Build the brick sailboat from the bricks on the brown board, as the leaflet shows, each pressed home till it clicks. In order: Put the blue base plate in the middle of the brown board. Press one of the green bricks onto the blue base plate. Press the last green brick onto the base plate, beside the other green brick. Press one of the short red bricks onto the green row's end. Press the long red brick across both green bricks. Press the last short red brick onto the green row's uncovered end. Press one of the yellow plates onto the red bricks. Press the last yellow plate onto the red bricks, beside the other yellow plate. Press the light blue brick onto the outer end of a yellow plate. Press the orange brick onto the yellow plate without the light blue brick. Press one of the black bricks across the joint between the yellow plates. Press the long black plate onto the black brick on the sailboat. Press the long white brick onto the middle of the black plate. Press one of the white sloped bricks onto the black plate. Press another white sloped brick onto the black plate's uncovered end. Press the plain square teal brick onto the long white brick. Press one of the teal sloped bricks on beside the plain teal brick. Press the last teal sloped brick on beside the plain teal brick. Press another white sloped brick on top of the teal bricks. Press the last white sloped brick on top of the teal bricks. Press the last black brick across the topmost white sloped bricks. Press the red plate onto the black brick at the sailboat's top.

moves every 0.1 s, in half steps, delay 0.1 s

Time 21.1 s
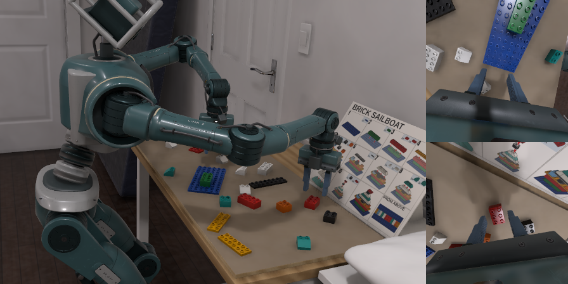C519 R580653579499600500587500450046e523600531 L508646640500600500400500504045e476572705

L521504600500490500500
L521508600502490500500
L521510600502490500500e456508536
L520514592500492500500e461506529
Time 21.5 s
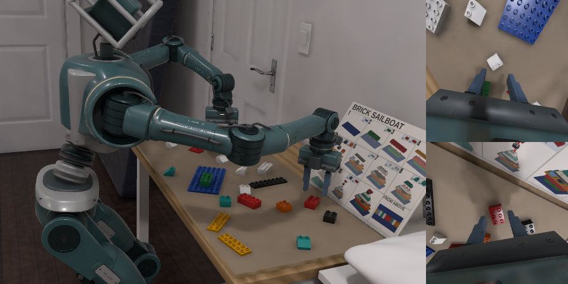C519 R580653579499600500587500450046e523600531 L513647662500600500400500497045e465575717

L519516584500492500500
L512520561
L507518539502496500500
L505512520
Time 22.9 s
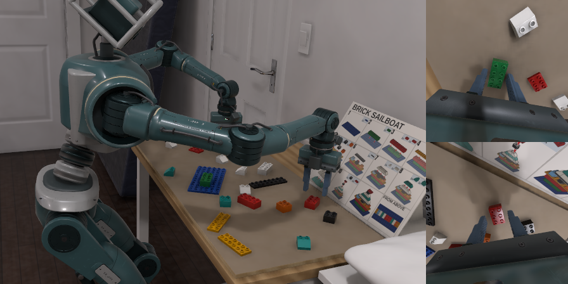C519 R580653579499600500587500450046e523600531 L517658682500600500400500490038e458581722

hold
hold
L500500500500500500482
hold
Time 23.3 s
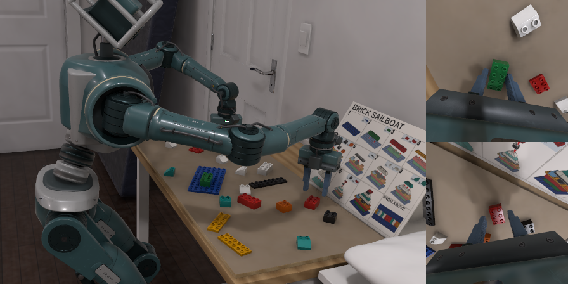C519 R580653579500600500587500450046e523600531 L517660682500600500400500490038e459581722

hold
hold
L500494500500500500490
L500466500
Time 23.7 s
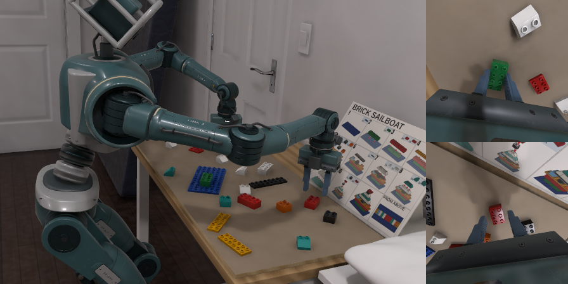C519 R580653579499600500587500450046e523600531 L517660682500600500400500490030e459581722

L497438496
L493442477500504500500
L490460453500506500500
L484474427500508500500e525478479
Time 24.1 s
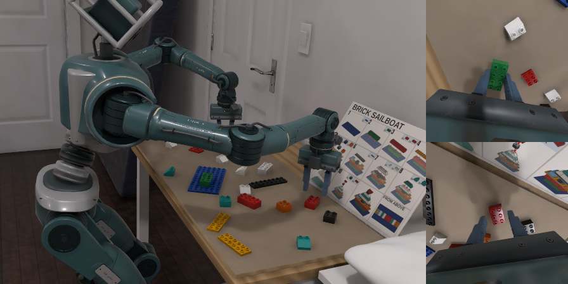C519 R580652579500600500587500450046e523600531 L516649679500600500400500492030e457577722

L480482412500510500500e535478471
L480488406500510502500e544484464
L480492406498510502500e543486462
L479498404498512500500
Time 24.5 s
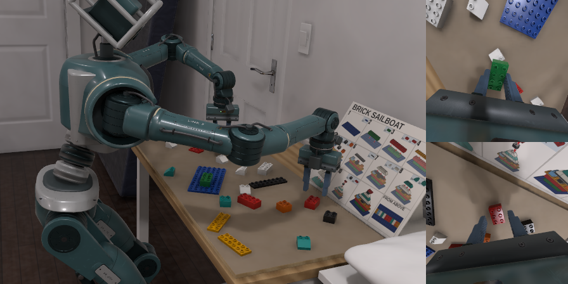C519 R580652579500600500587500450046e523600531 L512645660500600501400500499030e464573716

L480500406500512500500
L478502406500512500500
L478506406498510500500
L480512412498510500500
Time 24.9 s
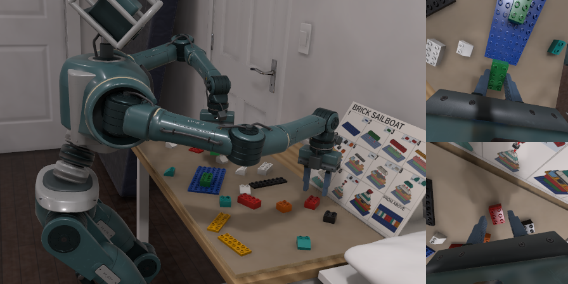C519 R580653579500600500587500450046e523600531 L508645639500600501400500508030e475571705

L484514421500510500500
L489518443500506500500
L493520465498504500500e518504469
L496512484
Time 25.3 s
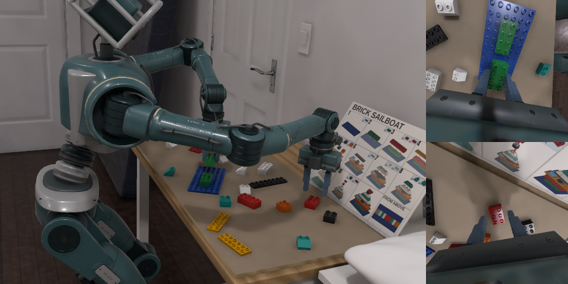C519 R580653579500600500587500450046e523600531 L505649624500600501401500514030e484573693

hold
L500500500
hold
L500502500
L500508502
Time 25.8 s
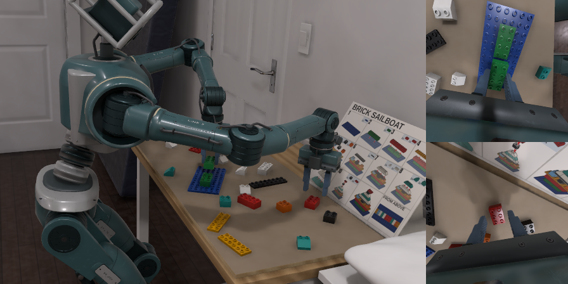C519 R580653579499600500587500450046e523600531 L504650623500600500401500515030e485573691

L500516502500498500500
L500526502
L500534500
L500526498
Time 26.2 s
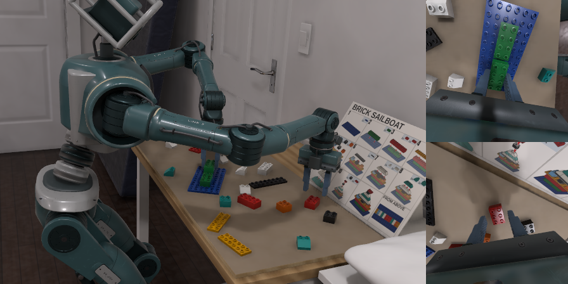C519 R580653579499600500587500450046e523600531 L504654623500600500401500514030e485575691

L500514498
L500508498
L500506498
hold
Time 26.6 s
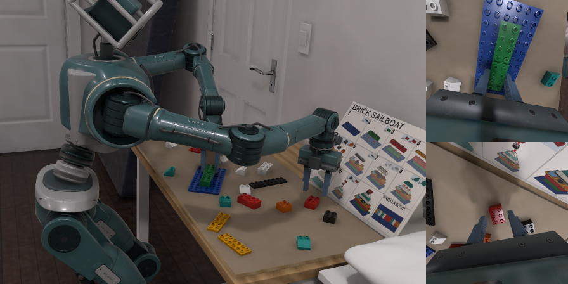C519 R580652579500600500587500450046e523600531 L504657623500600500401500514030e486577691

hold
L500514500
L500522500
L500528500
L500532500
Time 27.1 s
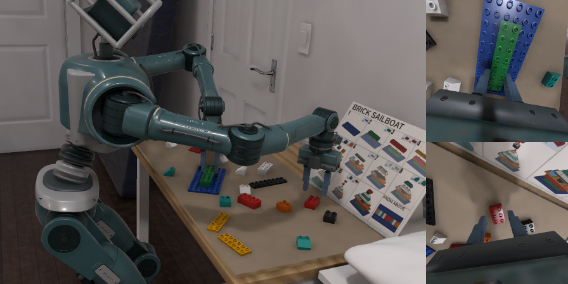C519 R580652579500600500587500450046e523600531 L504658623500600500401500514031e486577690

hold
R502506500 L500526500
R500526500500498500500 L500514500
R498544500500498500493 L500502500
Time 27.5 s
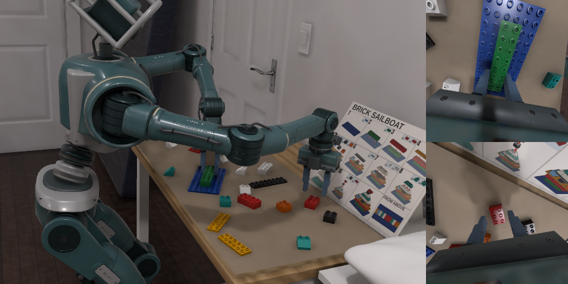C519 R580653579500600500587500450046e523600531 L504658623500600500401500514030e487578690

R500540500500498500500 L500500500
R500524500
R500512500
hold
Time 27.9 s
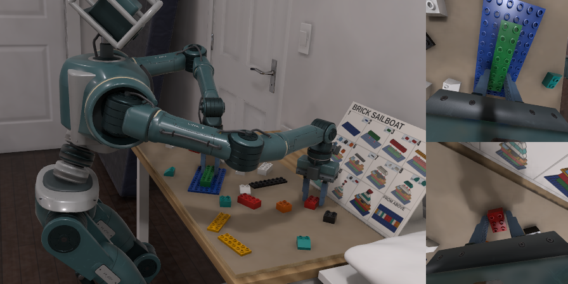C519 R580661579500600500587500452039e522604531 L504658622500600500401500514030e486578690

hold
R500500500500500500482 L500500500500500500515
hold
hold
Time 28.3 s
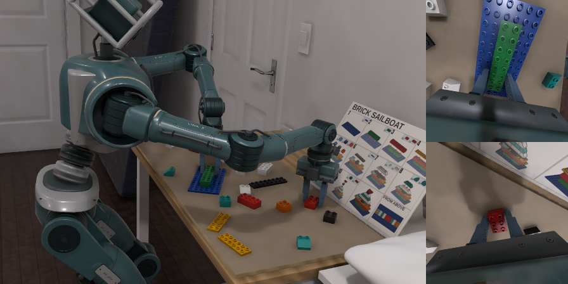C519 R580661579500600500588500452033e522604531 L504658622500600500401500514041e486578690

hold
R500494500500500500490 L500494500
R500466500500500500490 L500474500
R494436501 L499456504500502500500
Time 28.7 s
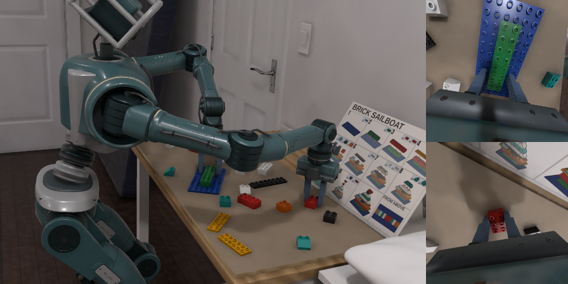C519 R580660579500600500588500452031e522604531 L504657622500600500401500514045e486577690

R471440508500496500500 L495458525500510500500
R444460515500492500500 L493468551500518500500
R418478523500488500500 L491480572500526500500
R403484529500486502500 L489486584500532500500
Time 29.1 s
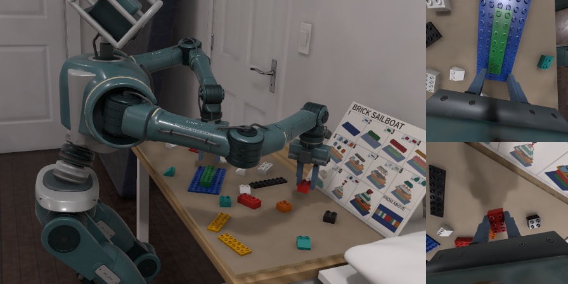C519 R571648582501600500589499455031e522600526 L503649630500600500403500523045e482573697

R395488530500486502500 L488490592500534500500e437494573
R393492530500486502500 L488494592500534500500
R391496530500486502500 L488496590502534500500
R395498530498486502500 L490498590502534500500
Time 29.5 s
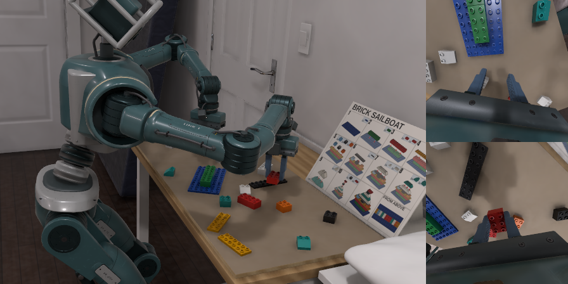C519 R548646588501600500594500465031e520601519 L500647650500600499412501547045e469573713

R395502530498486502500 L490500590502534502500
R393504532500484502500 L488500590502534502500
R393506532500484502500 L488502590500534500500
R397508530500486502500 L488502590500534500500e426512534
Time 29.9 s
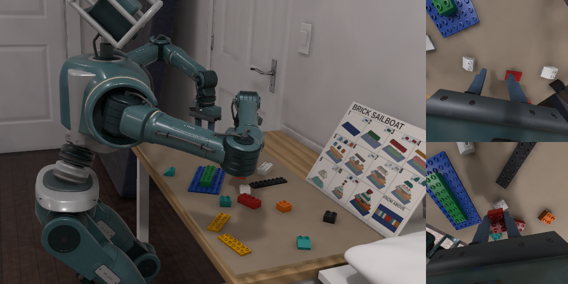C519 R525646595500600500597500476031e520603520 L498647670500600500427500568045e452576725

R401512529500486502500 L488504592502536500500e427508528
R413516526500488500500 L490506590502536500500
R436518518500492500500 L490508590502534500500
R459518511500494502500 L490508590502534500500
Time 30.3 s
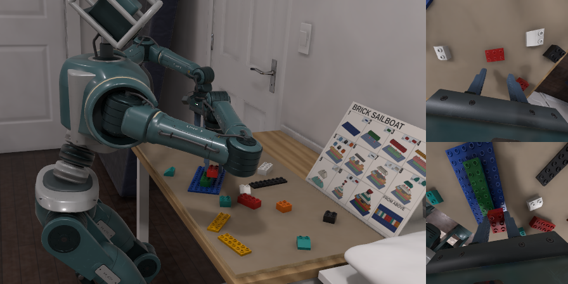C519 R505649601500600500599500486031e521606527 L495648690500600499447501585045e436579731

R480512505 L489512584502532500500
L490516576502530500500
L492518560500522502500
R500500502 L495516539500514502500
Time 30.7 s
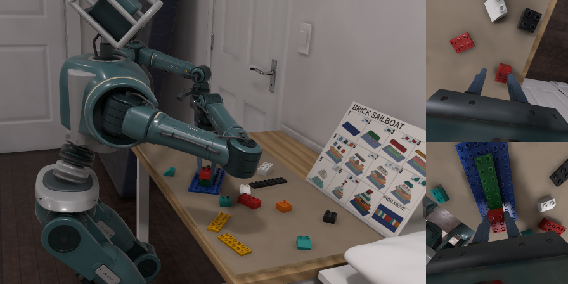C519 R501651602500600500599501487031e521608530 L493651707500600500468500595045e424583734

L498510518502508500500
R500500500
hold
hold
hold
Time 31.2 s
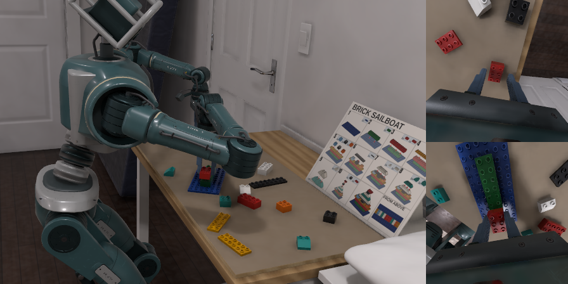C519 R501651602499600500599501487031e521608530 L492652711500600500473500596045e422584734

hold
R500508500
R502514500
R502514500
R500510500
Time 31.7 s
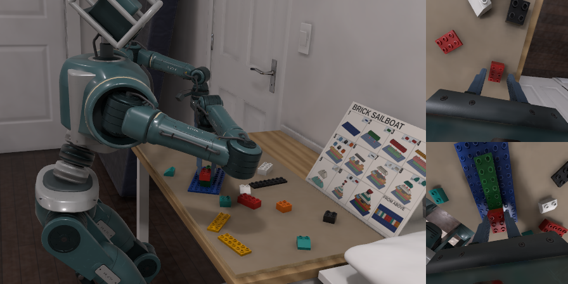C519 R501652602499600500599501487031e521609530 L492652711500600500473500596045e422584734

R500506500
R500504500
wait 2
R500512500
R500520500
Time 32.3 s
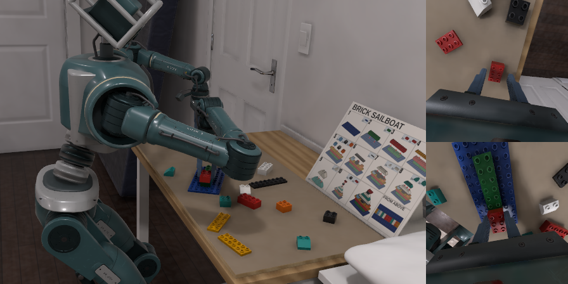C519 R501653602500600500599501487031e521609530 L492652711500600500473500596045e422584734

R500522500
R500524500
hold
hold
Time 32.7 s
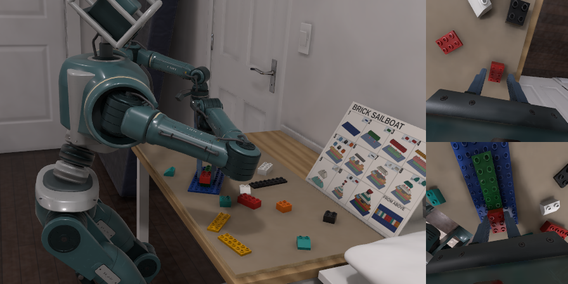C519 R501654602500600501599500487031e521610530 L492652711500600500473500596045e422584734

R500514500
R500504500
R500502500
R500500500498500500515
hold
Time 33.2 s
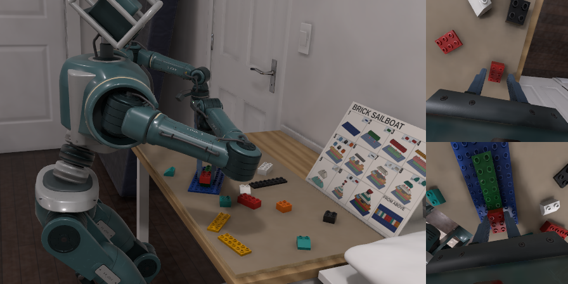C519 R501654602500600501599500487031e521610530 L492652711500600500473500596045e422584734

hold
hold
R500496500
R500474502
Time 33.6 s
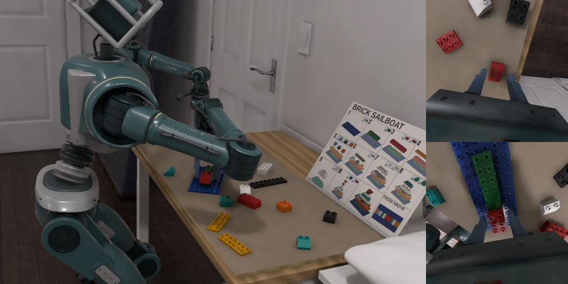C519 R501654602500600500599500487046e521609530 L492652711500600500473500596045e422584734

R502454500500498500500e510460501
R511458491500490500500e508446487
R523472479500480500500e500460472
R532484470500472500500
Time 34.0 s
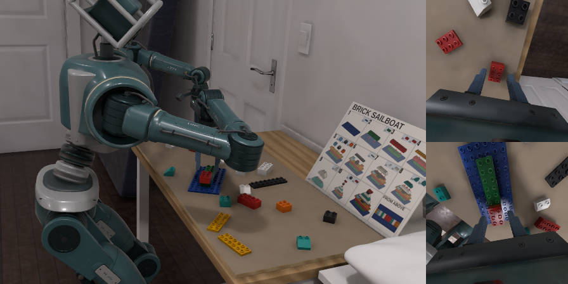C519 R502647601500600500600500491046e522602529 L492652711500600500473500596045e422584734

R540490467502468500500
R542494464500466500500
R542496464500464500500
R542500466500464500500
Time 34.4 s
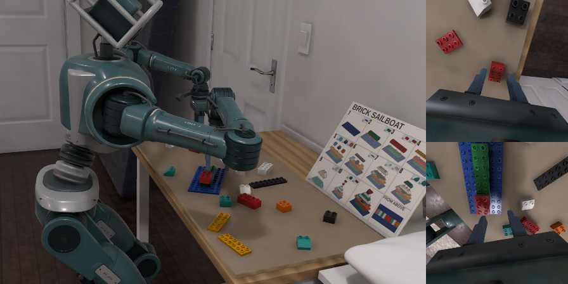C519 R510644594500600500599500514046e520599520 L492652711500600500473500596045e422584734

R542506466500464500500
R542510464500466498500
R542512464500466498500
R542516464500464500500
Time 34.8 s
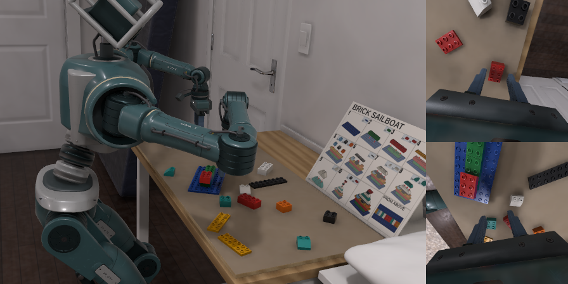C519 R520645587500600500592500540046e516599511 L492652711500600500473500596045e422584734

R542518464500464500500
R538520467500466498500
R535520471500470498500
R527520478500478500500
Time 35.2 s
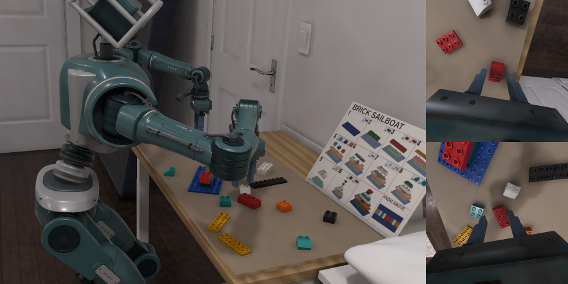C519 R529649579500600500578500562046e513599505 L492652711500600500473500596045e422584734

R520520485500484500500
R509512493
R502504498
hold
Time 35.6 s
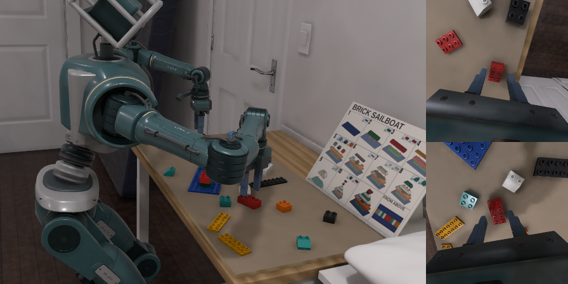C519 R533653575500600500570500572046e511600503 L492652711500600500473500596045e422584734

hold
R500522500500498500500
R500544500500496500494
R500542500
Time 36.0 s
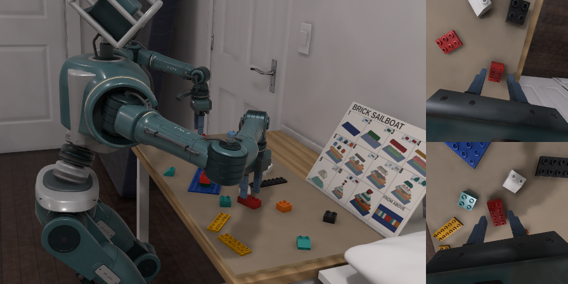C519 R533656575500600500569500572046e511601503 L492652711500600500473500596045e422584734

R500526502
R500512500
hold
hold
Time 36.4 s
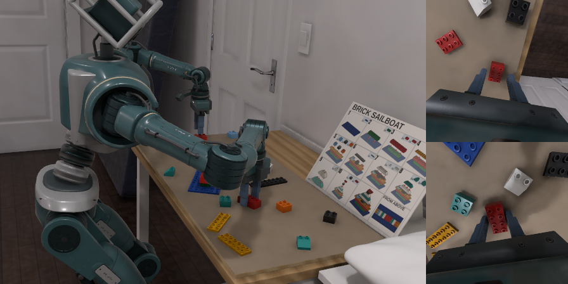C519 R533661575500600500568500573040e511604503 L492652711500600500473500596045e422584734

R500500500500500500481
hold
hold
hold
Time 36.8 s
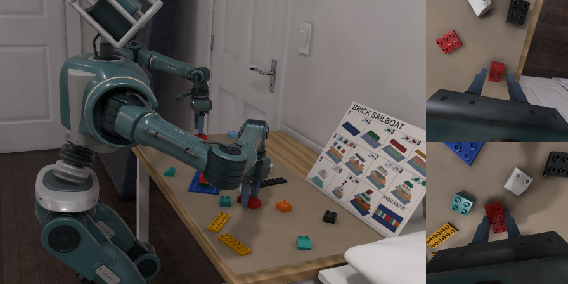C519 R533661575500600500568500573031e511604503 L492652711500600500473500596045e422584734

R500494502500500500490
R500466502500500500490
R498438502500502500500
R488442514500510500500e509474505
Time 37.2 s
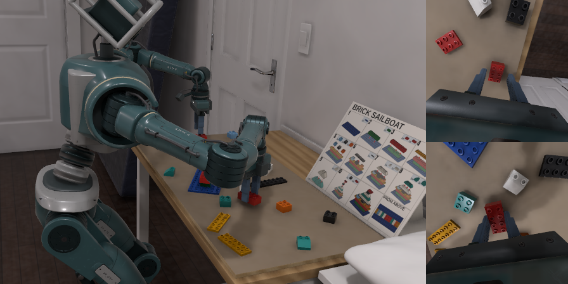C519 R533656575500600500569500573031e511602503 L492652711500600500473500596045e422584734

R477458527500520500500
R467470541498528500500
R462476547498534502500
R460480550500536502500
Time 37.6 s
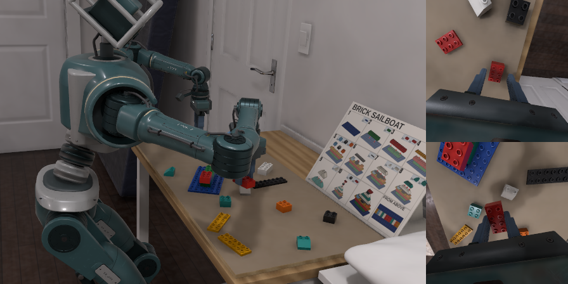C519 R527647582500600499580500560031e514599507 L492652711500600500473500596045e422584734

R460482552500536500500
R460484552500536500500
R460486552500536500500
R460492552500536500500
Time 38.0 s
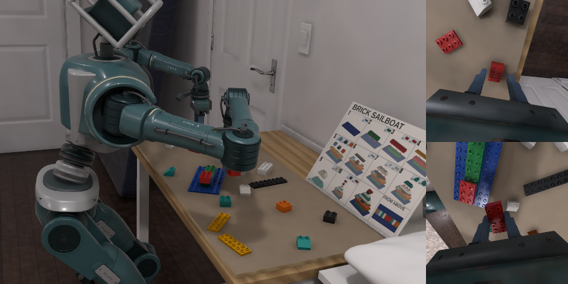C519 R519643594500600499593500536031e519598518 L492652711500600500473500596045e422584734

R460496552500536500500
R462502549500534500500
R460506550500536500500
R462510547500534502500
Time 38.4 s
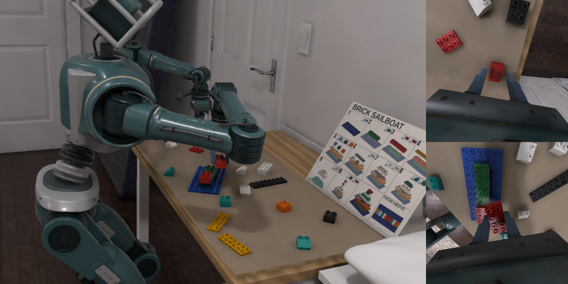C519 R510643605500600499599500510031e523599530 L492652711500600500473500596045e422584734

R465512543500530502500
R474514534500524500500
R483516522500516500500
R491510511502508500500
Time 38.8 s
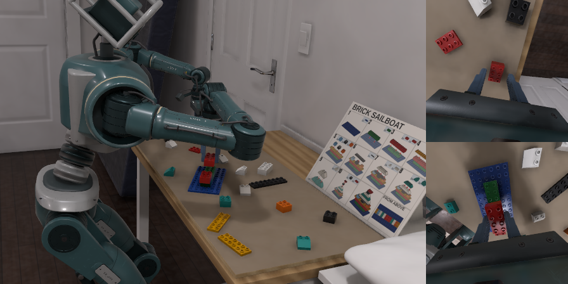C519 R503645613500600499599500490031e524601541 L492652711500600500473500596045e422584734

hold
R500500500
hold
R502502500
R502508500
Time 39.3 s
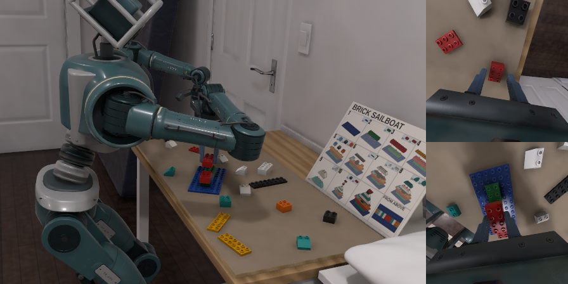C519 R503646614500600500599500487031e524602543 L492652711500600500473500596045e422584734

R502516502
R502528502
R500534500
R500526498
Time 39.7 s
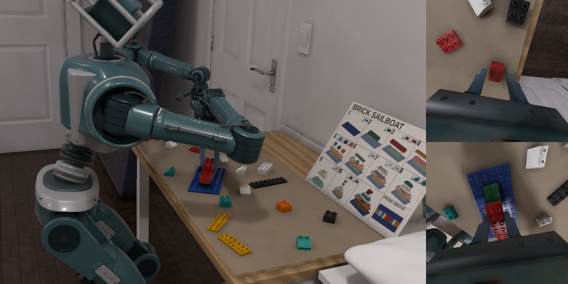C519 R503651614500600500599500488031e524604542 L492652711500600500473500596045e422584734

R499516496
R500508498
R500506498
hold
R500506498500500500500
